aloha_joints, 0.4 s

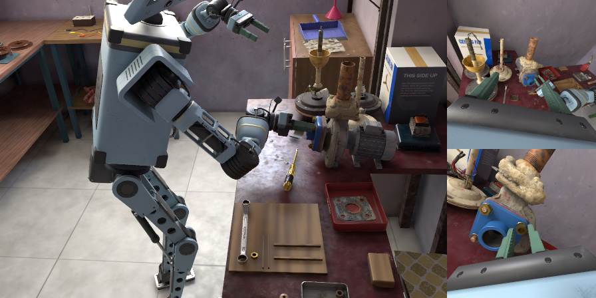R joints 57 20 -73 94 -38 -90 -138, 576 -145 910, 91 -39 -16, -15 -65 75, 27. L joints 65 55 -28 130 -110 57 14, 491 167 1180, 64 -67 -39, -72 -69 0, 90. Torso joints 473. Base. Camera -49 -1456 1773, 18 82 -55, 97 -25 -6
[1.133, 0.957, -0.493, 2.261, -1.914, 1.002, 0.249, 0.82, 0.988, 0.351, -1.271, 1.648, -0.666, -1.569, -2.416, 0.25, 0.473, 0.000, 0.000, 0.000]

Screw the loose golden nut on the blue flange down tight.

[1.132, 0.957, -0.493, 2.261, -1.914, 1.002, 0.249, 0.82, 0.987, 0.352, -1.268, 1.651, -0.663, -1.568, -2.415, 0.12, 0.473, 0.000, 0.000, 0.000]
